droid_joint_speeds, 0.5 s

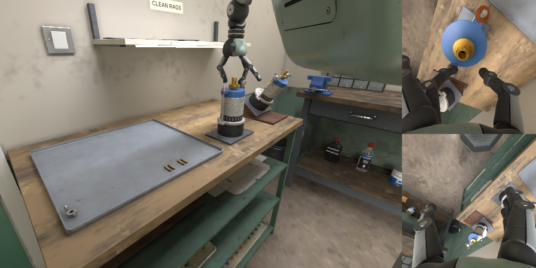R joints 141 36 -124 121 -69 34 79, 449 -184 363, 0 0 -100, 0 100 0, 126, tips 0 -75 145, 23 74 147, 0 74 147, -23 74 147. L joints 107 3 -125 58 -70 32 37, 659 80 224, -1 0 -100, 31 95 0, 40, tips 0 29 145, 23 -102 129, 0 -29 147, -23 -100 131. Torso joints 833. Base. Camera -153 219 343, 92 -2 -40, -2 -100 2

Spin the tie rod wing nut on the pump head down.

[0.00, 0.00, 0.00, 0.00, 0.00, 0.00, 0.00, 0.00, 0.000, 0.000, 0.000, 0.000, 0.000, 0.000, 0.000, 0.000, 0.000, 0.000, 0.000, 0.000, -0.10, -0.33, -0.23, -0.56, -0.02, 0.31, -0.17, 0.72, 0.000, 0.000, 0.000, 0.000, 0.000, 0.000, 0.000, 0.003, 0.000, 0.000, 0.000, 0.000, 0.000, 0.000, 0.000, 0.000]
